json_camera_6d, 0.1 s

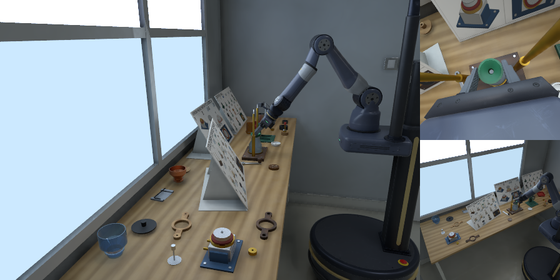R 252 -37 1730, -58 70 42, 28 -31 91, 53. Base. Camera 1420, -4 -95 -31
{"arm": {"position": [0.252, -0.037, 1.730], "rotation": [-0.766, -0.642, 0.021, 0.282, -0.307, 0.909], "gripper": 0.053}, "base": [0.000, 0.000, 0.000]}

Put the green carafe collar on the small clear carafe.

{"arm": {"position": [0.251, -0.035, 1.730], "rotation": [-0.766, -0.642, 0.021, 0.282, -0.307, 0.909], "gripper": 0.043}, "base": [0.000, 0.000, 0.000]}
